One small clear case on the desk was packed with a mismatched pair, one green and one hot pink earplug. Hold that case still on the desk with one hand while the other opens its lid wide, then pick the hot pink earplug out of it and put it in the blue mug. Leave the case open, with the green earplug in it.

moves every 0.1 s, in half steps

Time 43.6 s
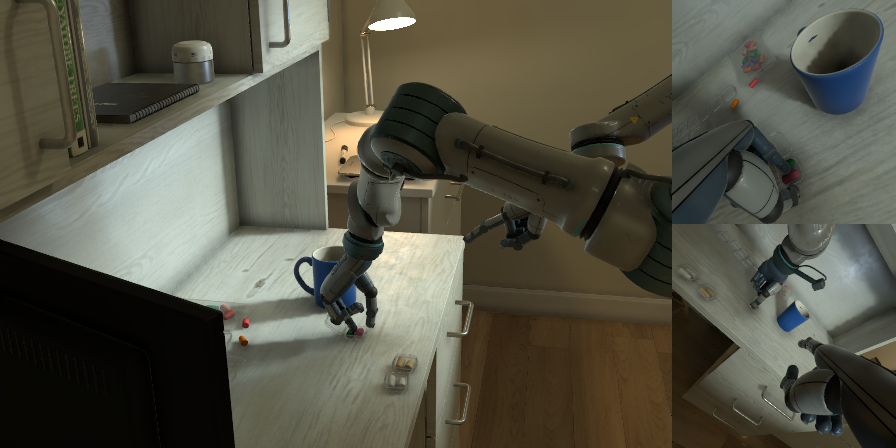C520 R574630562506599515406500534000t525579594i527640592m505529574r492526569l481528565e672541553 L505654547534594497593466489002t515468622i516438622m506464587r491469578l481468571e522554472

L506506500503498531500
L506506500503498531500i500498500
L506506500503500528500
L506504500502500524500
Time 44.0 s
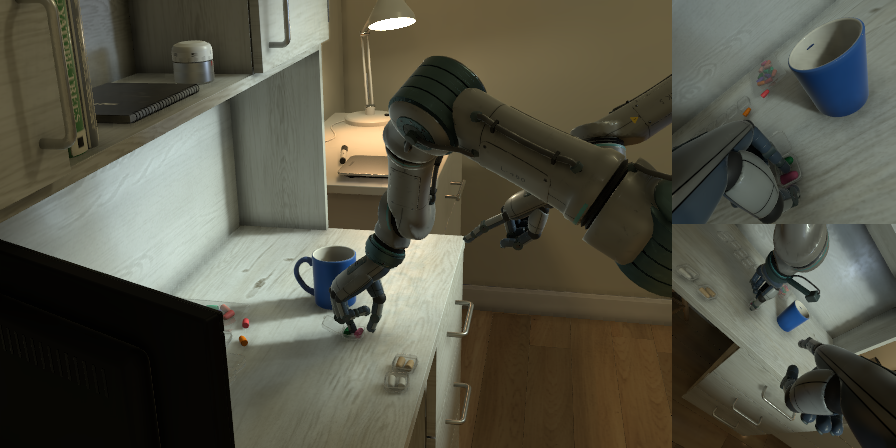C520 R574630562506599515406500534000t525579594i527640592m505529574r492526569l481528565e672541553 L505656548512599499599487489002t515468622i516437622m506463587r491469578l481468571e527548478

L504504499500500514500
L500502500501500504500
hold
hold
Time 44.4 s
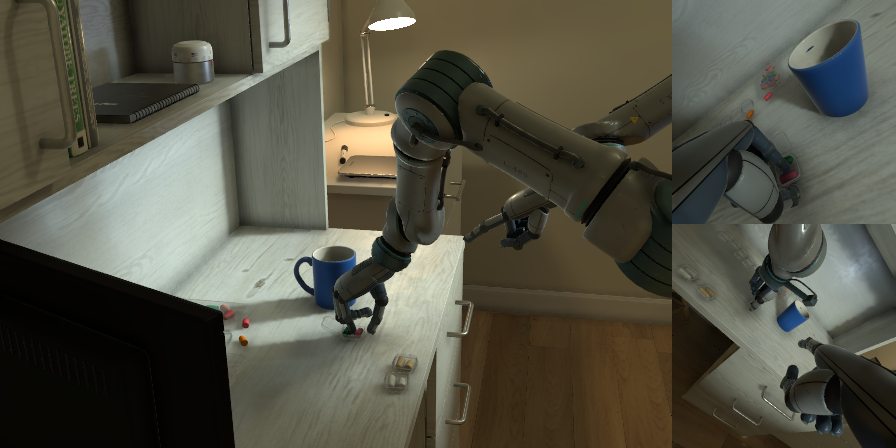C520 R574630562506599515406500534000t525579594i527640592m505529574r492526569l481528565e672541553 L505656547508600500599492489003t515468622i516436622m506463587r491469578l481468571e529547480

hold
hold
hold
L500500500
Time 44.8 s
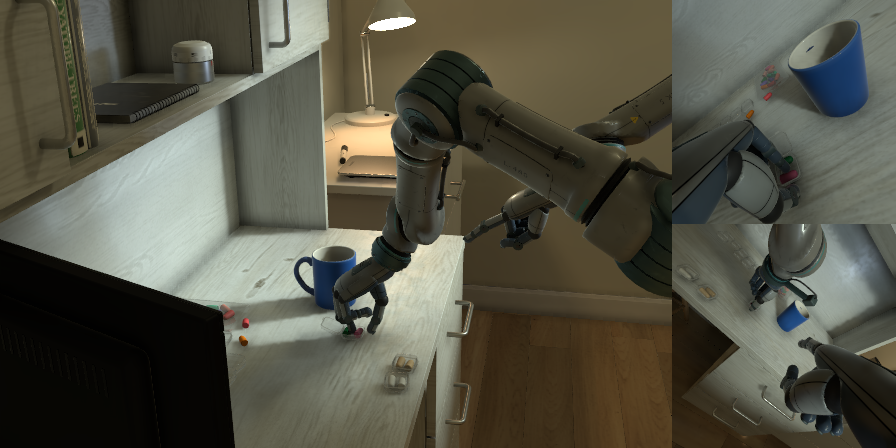C520 R574630562506599515406500534000t525579594i527640592m505529574r492526569l481528565e672541553 L505656548509600500599491489003t515468622i516436622m506463587r491469578l481468571e529547480

Lt500494500i499498501
hold
Li500499500
Lt500495500i500503500
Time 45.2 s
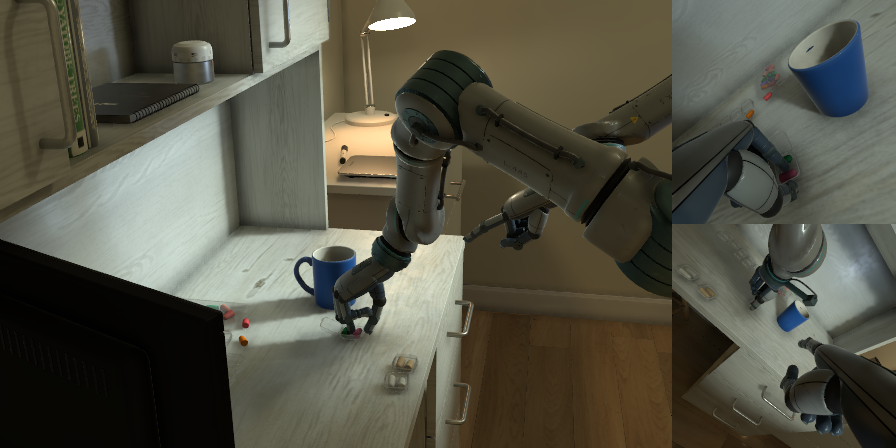C520 R574630562506599515406500534000t525579594i527640592m505529574r492526569l481528565e672541553 L505656548509600500599491489000t515462622i515435623m506463587r491469578l481468571e529547480

Lt500496500
Lt500496500i500501500
Lt500500499i500503500
Lt500500499i501505499
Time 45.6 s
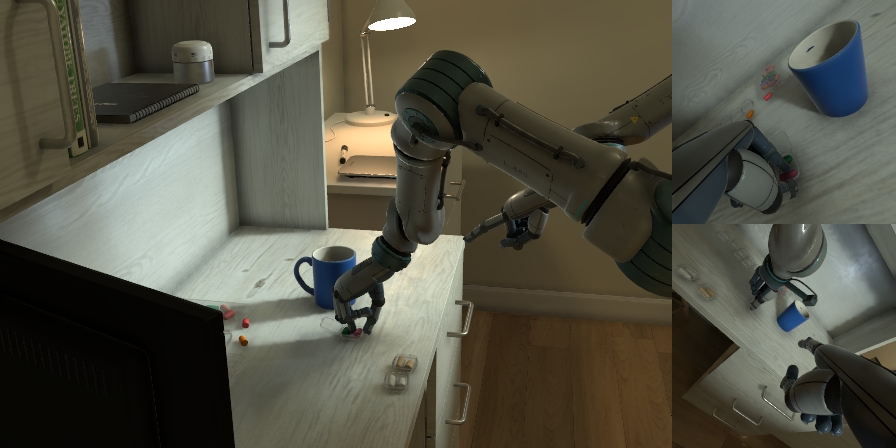C520 R574630562506599515406500534000t525579594i527640592m505529574r492526569l481528565e672541553 L505656548509600500599491489000t515461622i516437622m506463587r491469578l481468571e529547480

hold
Li501504499
Lt500499500i499498501
Lt500499500i499496501
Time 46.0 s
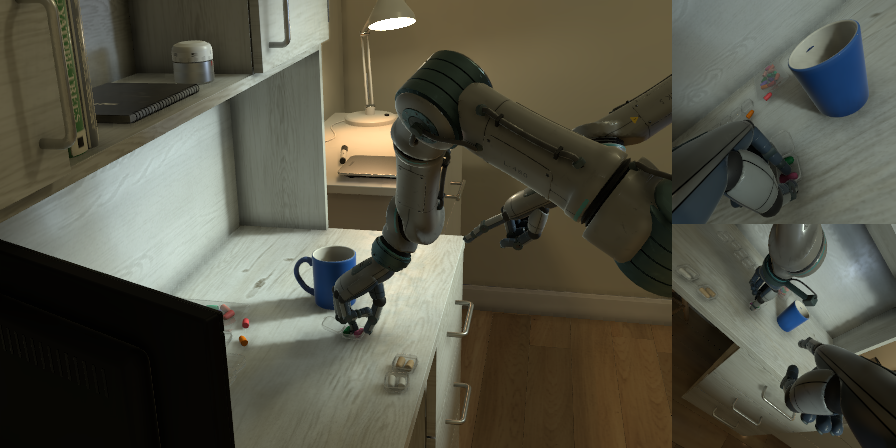C520 R574630562506599515406500534000t525579594i527640592m505529574r492526569l481528565e672541553 L505656548509600500599491489000t515462622i516439622m506463587r491469578l481468571e529547480

hold
Li500503500
hold
Li501505499
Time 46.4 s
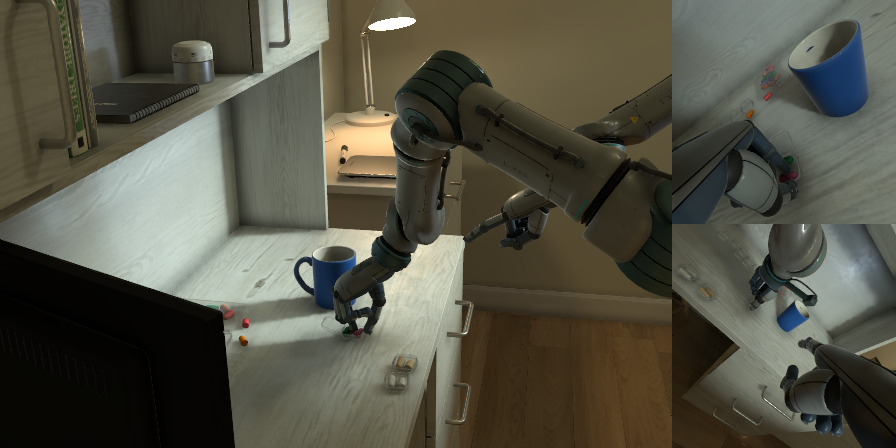C520 R574630562506599515406500534000t525579594i527640592m505529574r492526569l481528565e672541553 L505656548509600500599491489000t515462622i516439622m506463587r491469578l481468571e529547480

Li501505499
Lt500500499
Li500502500
Li500503499
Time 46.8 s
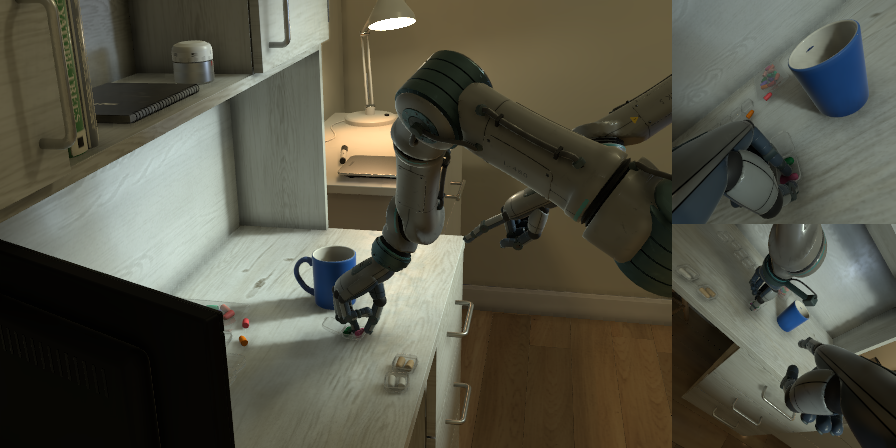C520 R574630562506599515406500534000t525579594i527640592m505529574r492526569l481528565e672541553 L505656548509600500599491489000t515463622i516442622m506463587r491469578l481468571e529547480

hold
Lt501500500
Li500500501
Li499493501
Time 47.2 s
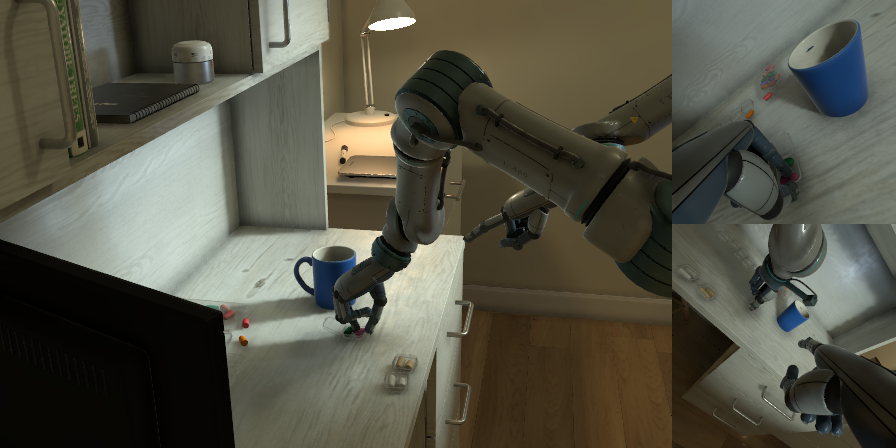C520 R574630562506599515406500534000t525579594i527640592m505529574r492526569l481528565e672541553 L505656548509600500599491489000t515464622i516442621m506463587r491469578l481468571e529547480

Lt500499500i499494501
Li501503499
Li501503499
Li500498501
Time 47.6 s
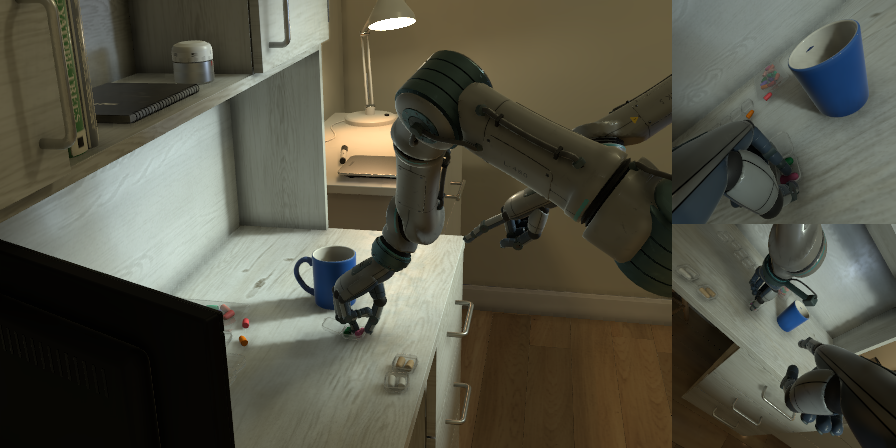C520 R574630562506599515406500534000t525579594i527640592m505529574r492526569l481528565e672541553 L505656548509600500599491489000t515464622i517441621m506463587r491469578l481468571e529547480

Li499494501
hold
Li500501500
Li500504499
